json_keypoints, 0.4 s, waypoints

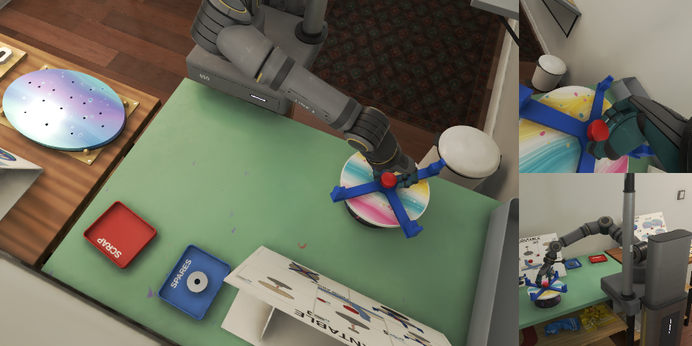R 279 477 112, 2 -1 -100, -34 94 -1, 38, tips 16 14 105, 18 65 106, 3 64 105. Base. Camera 759 361 851, -44 -18 -88, -42 91 3
{"arm": {"points": [277.1, 478.4, 232.4, 289.0, 450.1, 112.9, 269.6, 504.7, 112.0], "thumb": [15.6, 13.7, 104.7], "index": [17.6, 64.6, 105.6], "middle": [2.8, 63.9, 105.2]}, "base": [0.0, 0.0, 0.000]}

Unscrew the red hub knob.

{"arm": {"points": [278.5, 477.2, 229.6, 262.9, 448.2, 110.1, 294.2, 502.4, 109.2], "thumb": [13.7, 11.0, 104.7], "index": [17.6, 67.8, 105.5], "middle": [2.9, 67.0, 105.1]}, "base": [0.1, -0.6, -0.001]}
